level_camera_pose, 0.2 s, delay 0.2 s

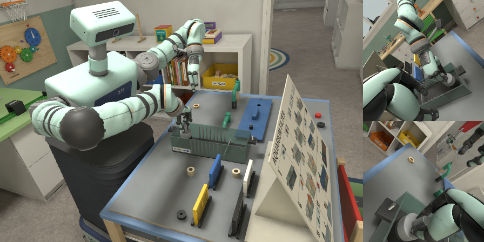R -45 516 788, 2 100 0, 61 -1 79, 4, tips 13 27 104, 14 48 105, 6 38 53. L 1 403 887, 0 100 0, 6 0 100, 16, tips 13 -19 104, 13 -60 105, 6 -37 62. Base. Camera 1364, -6 52 85, 99 11 0
R489629447502600500561499579004t500500500i500500500m500500500 L500601472500600500506500600016t500500500i500500500m500500500 B500500500

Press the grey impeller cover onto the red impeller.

R489631447502600500561499579000t501511497i501490496m500499501 L500601472500600500506500600017t500501500i499499501
